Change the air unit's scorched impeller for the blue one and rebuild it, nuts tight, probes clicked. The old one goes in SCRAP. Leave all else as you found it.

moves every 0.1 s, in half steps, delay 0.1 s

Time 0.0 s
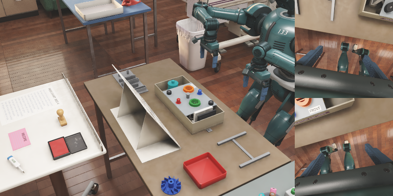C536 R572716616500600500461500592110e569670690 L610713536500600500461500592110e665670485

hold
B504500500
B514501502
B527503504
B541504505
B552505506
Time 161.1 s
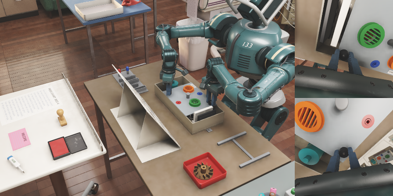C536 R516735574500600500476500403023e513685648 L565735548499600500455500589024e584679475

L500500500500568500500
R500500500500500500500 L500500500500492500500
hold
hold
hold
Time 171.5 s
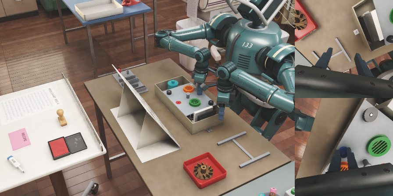C536 R555735571500600501463501407016e512685631 L567717505500600501529499596060e623672454

hold
R500500500
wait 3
R500500500500500500516
hold
hold
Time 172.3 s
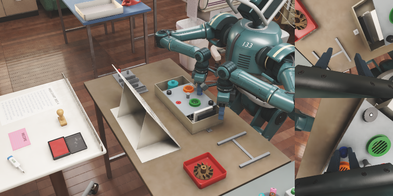C536 R555735571500600501463500407026e512685631 L568717505500600501529499596060e623672454

hold
R500498500
R500480500
R500458500
R483446509
R463446526
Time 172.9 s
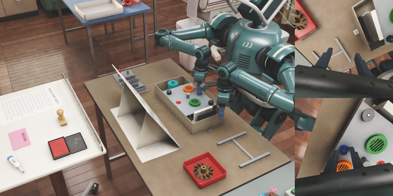C536 R555730571500600500463500407032e512683631 L568717505500600501529499596060e623672454

R437466546
R417490559
R403506569
R396510573
R393512576500500500500
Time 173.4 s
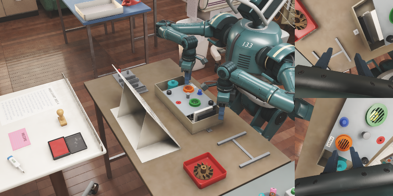C536 R538723583500600500463500407032e514680653 L568717505500600501529499596060e623672454

R393514576
R395514575
R393514573
R396512573
R393512576
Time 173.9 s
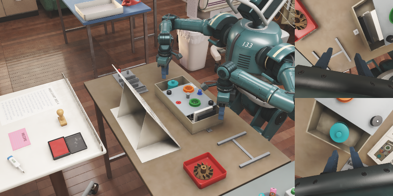C536 R510727603501600500463500407032e524681676 L568717505500600501529499596060e623672454

R393514576
R393514573
R395512572e503492506
R393512573
R393512573
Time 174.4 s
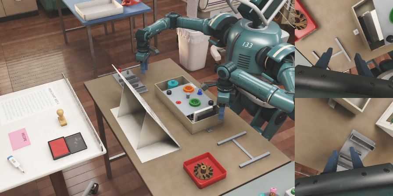C536 R482730624501600500463500407032e528680682 L568717505500600501529499596060e623672454

R395514572
R396512570
R399512567
R413510554
R435508539
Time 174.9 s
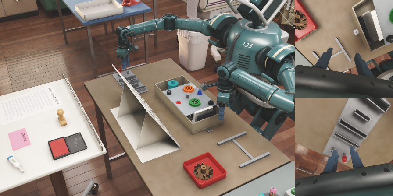C536 R455734644501600500463500407032e523681674 L568717505500600501529499596060e623672454

R464504519
R485500505
R497498497500500500500
hold
R500500497
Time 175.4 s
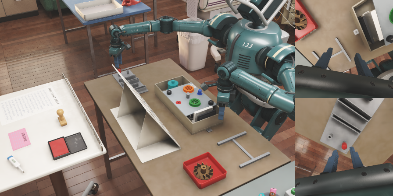C536 R446735650500600500463500407032e519681667 L568717505500600501529499596060e623672454

R500502497
R500520497
R499542499
R499554499
R499552499
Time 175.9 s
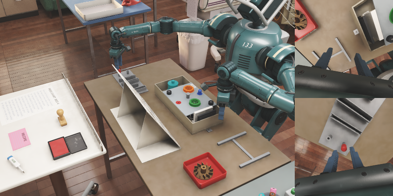C536 R446739650500600500463500407032e519682666 L568717505500600501529499596060e623672454

R500534500
hold
hold
R500498500500500500468
hold
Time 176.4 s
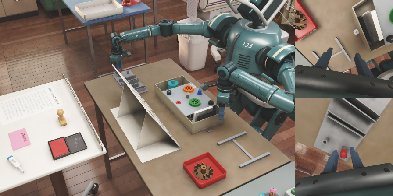C536 R446746650500600500463500407032e519685665 L568717505500600501529499596060e623672454

hold
hold
hold
hold
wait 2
R500478500
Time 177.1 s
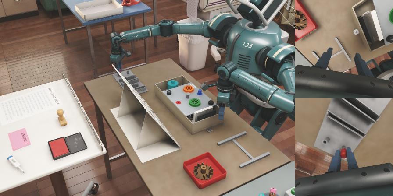C536 R446746650500600500463500407016e519685665 L568717505500600501529499596060e623672454

R503454497
R515440484
R528438466
R547452445
R563468428500500500500
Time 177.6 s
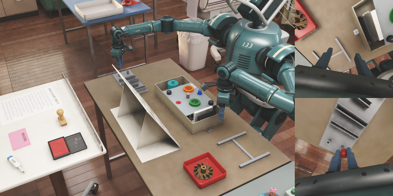C536 R450733645500600500463500407016e520681669 L568717505500600501529499596060e623672454

R574482416
R579488410
R580490405
R582490404e497494494
R582490404
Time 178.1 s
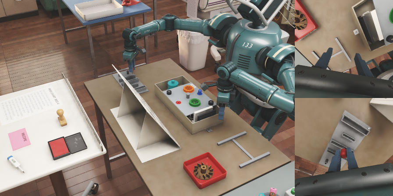C536 R470729621499600501463500407016e523681674 L568717505500600501529499596060e623672454

R580490405
R580488405
R580488405500500500500
R579488407
R579488407
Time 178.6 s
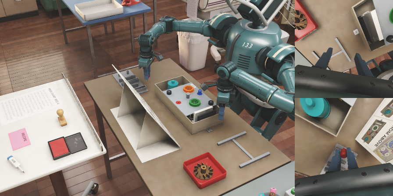C536 R491726596499600501463500407016e519680666 L568717505500600501529499596060e623672454

R580488405
R580488405
R580490405
R579490407
R578490408
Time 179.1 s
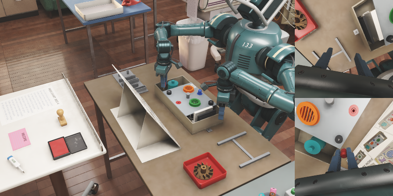C536 R512723571500600501463500407016e513680646 L568717505500600501529499596060e623672454

R574494413e498488409
R556506435e502494432
R533518460
R515516481
hold
